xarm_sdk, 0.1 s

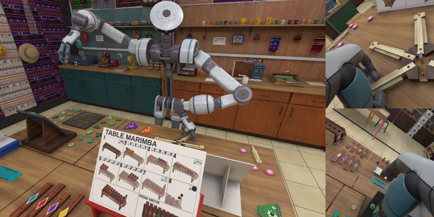R 558 -413 1378, 0 0 -100, 100 0 0, 119, tips 21 -14 152, 30 130 154, 6 130 155. L 297 288 800, 2 2 -100, -42 -91 -3, 14, tips 24 -34 133, 26 -81 135, 9 -56 79. Base. Camera 1330 492 1536, -84 -34 -43, -37 93 1
right.set_servo_cartesian([557.8, -413.0, 1377.9, 179.8, -0.1, 90.0])
right.set_gripper_position(850)
right.move_thumb(21.3, -13.6, 151.9)
right.move_index(30.0, 129.6, 153.6)
right.move_middle(5.7, 130.3, 154.5)
left.set_servo_cartesian([297.1, 288.5, 800.0, -178.2, -0.5, -24.6])
left.set_gripper_position(100)
left.move_thumb(24.1, -34.0, 133.2)
left.move_index(26.0, -80.8, 135.2)
left.move_middle(8.5, -55.9, 78.7)
base.move(0.0, 0.0, 0.0)

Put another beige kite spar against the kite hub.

right.set_servo_cartesian([557.7, -412.9, 1377.9, 179.8, -0.1, 90.0])
right.move_thumb(21.2, -13.5, 151.9)
left.set_servo_cartesian([297.2, 288.4, 805.9, -178.2, -0.5, -24.6])
left.set_gripper_position(162)
left.move_thumb(24.1, -26.5, 135.2)
left.move_index(25.0, -87.7, 135.2)
left.move_middle(8.5, -55.4, 82.1)
